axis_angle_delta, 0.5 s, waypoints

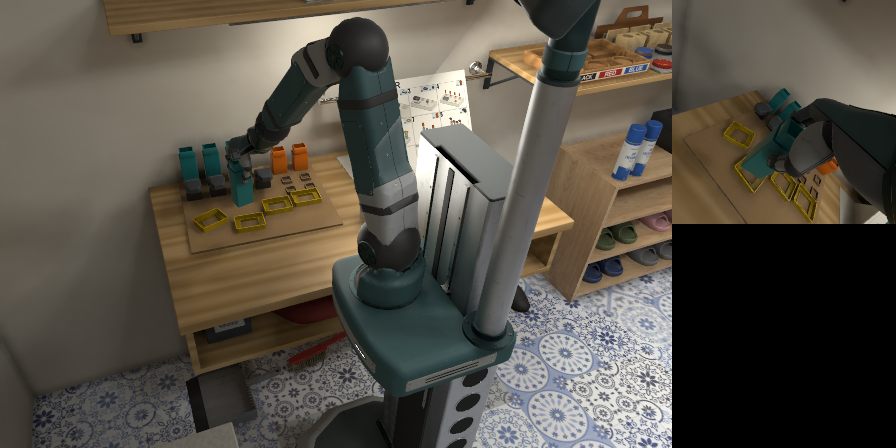R 233 -478 1003, 9 -10 -99, 23 -97 12, 30, tips 15 25 124, 24 70 125, 7 71 125. Base. Camera 435 670 1751, -29 -73 -62, -93 36 1

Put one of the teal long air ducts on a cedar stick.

position: -0.1 0.0 0.0; rotation: -0.09 -0.94 -0.32 0.1; gripper: 1.5; thumb: 0.3 2.9 -0.9; index: -0.2 -1.6 -0.4; middle: -0.1 -1.3 -0.4
base: -9.8 0.0 0.0
